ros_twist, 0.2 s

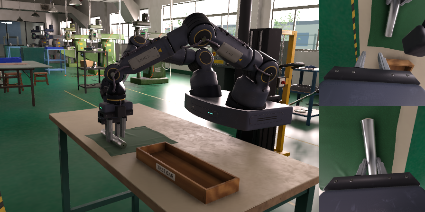R 579 -71 14, 0 0 -100, 99 12 0, 28. L 615 86 81, 0 0 -100, -99 -12 0, 36. Base. Camera 924 1024 410, -44 -87 -22, -89 45 2

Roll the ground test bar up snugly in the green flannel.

right_twist: {linear: {x: 0.002, y: -0.001, z: -0.011}, angular: {x: 0.00, y: 0.00, z: 0.00}}
right_gripper: {position: 0.044}
left_twist: {linear: {x: 0.000, y: 0.000, z: 0.000}, angular: {x: 0.00, y: 0.00, z: 0.00}}
left_gripper: {position: 0.036}
cmd_vel: {linear: {x: 0.000, y: 0.000}, angular: {z: 0.00}}
